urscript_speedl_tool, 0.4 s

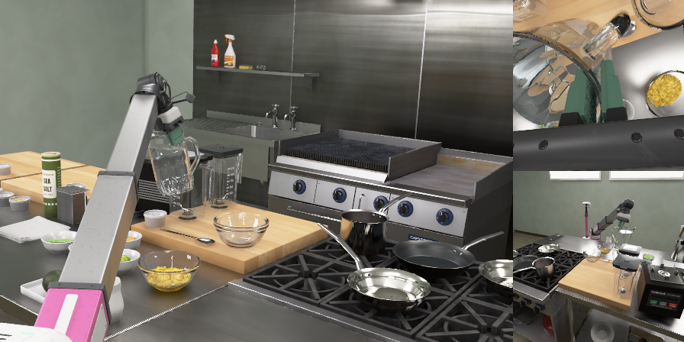R -239 311 1845, 38 90 21, 68 -11 -73, 9. Camera 655, 1 21 98, 100 -3 0

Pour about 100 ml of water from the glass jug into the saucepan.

speedl(in_tool([0.086, 0.221, 0.041, -0.10, -0.01, 0.15]), a=5)
rq_move(255)
